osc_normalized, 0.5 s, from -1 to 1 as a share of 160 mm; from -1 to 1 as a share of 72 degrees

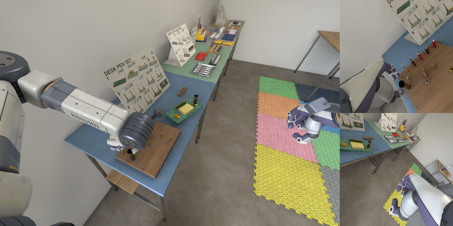R 470 -300 1012, 0 1 -100, 100 1 0, 11, tips 18 28 107, 18 66 108, 6 43 74, -10 40 66, -21 39 59. L 382 228 894, 0 0 -100, -42 -91 -1, 35, tips 15 -22 124, 24 -72 126, 6 -72 125, -10 -40 66, -22 -39 60. Head 12 44. Camera 131 17 1353, 71 15 -69, 21 -98 0

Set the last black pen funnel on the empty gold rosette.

[0.000, 0.000, 0.000, 0.000, 0.000, 0.000, 0.75, 0.000, 0.000, 0.000, 0.000, 0.000, 0.000, 0.000, 0.000, 0.000, 0.000, 0.000, 0.000, 0.000, 0.000, 0.000, 0.008, 0.006, -0.131, 0.000, 0.000, 0.000, 0.24, 0.000, 0.000, 0.000, 0.000, 0.000, 0.000, 0.000, 0.000, 0.000, 0.000, 0.000, 0.000, 0.000, 0.000, 0.000, 0.000, 0.000]
